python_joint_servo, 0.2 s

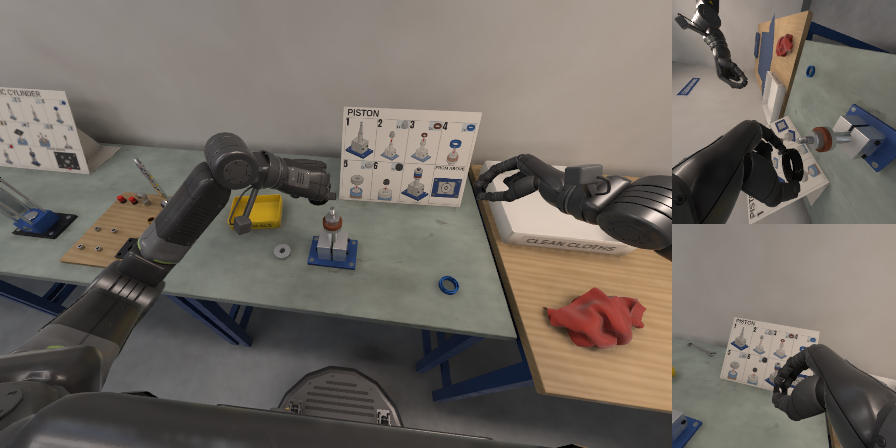R joints 63 82 -66 124 -125 32 -109, 472 -257 290, 30 53 -80, 95 -10 29, 11, tips 15 33 124, 24 57 125, 6 61 125, -10 43 56, -22 42 51. L joints 41 33 -32 116 61 -73 -57, 483 89 236, 63 -6 -77, 9 100 0, 28, tips 15 -17 124, 16 -76 125, 6 -44 63, -10 -42 56, -22 -41 51. Torso joints 334. Base. Head 6 50. Camera 75 5 640, 62 6 -78, 10 -100 0
right.servo_j([1.103, 1.430, -1.144, 2.167, -2.180, 0.555, -1.902])
right.gripper.move(0.011)
right.move_thumb(0.015, 0.033, 0.124)
right.move_index(0.024, 0.057, 0.125)
right.move_middle(0.006, 0.061, 0.125)
right.move_ring(-0.010, 0.043, 0.056)
right.move_little(-0.022, 0.042, 0.051)
left.servo_j([0.714, 0.570, -0.554, 2.024, 1.066, -1.283, -0.996])
left.gripper.move(0.028)
left.move_thumb(0.015, -0.017, 0.124)
left.move_index(0.016, -0.076, 0.125)
left.move_middle(0.006, -0.044, 0.063)
left.move_ring(-0.010, -0.042, 0.056)
left.move_little(-0.022, -0.041, 0.051)
torso.move(0.334)
base.move(0.000, 0.000, 0.000)
head.move(0.098, 0.879)

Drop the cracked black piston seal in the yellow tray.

right.servo_j([1.104, 1.430, -1.143, 2.167, -2.176, 0.556, -1.904])
right.gripper.move(0.000)
right.move_thumb(0.015, 0.048, 0.119)
right.move_index(0.023, 0.052, 0.123)
right.move_middle(0.006, 0.051, 0.121)
right.move_ring(-0.011, 0.043, 0.056)
left.servo_j([0.662, 0.648, -0.490, 1.962, 1.095, -1.220, -1.071])
left.gripper.move(0.013)
left.move_thumb(0.016, -0.035, 0.121)
left.move_index(0.017, -0.058, 0.121)
left.move_ring(-0.010, -0.043, 0.056)
left.move_little(-0.021, -0.041, 0.051)
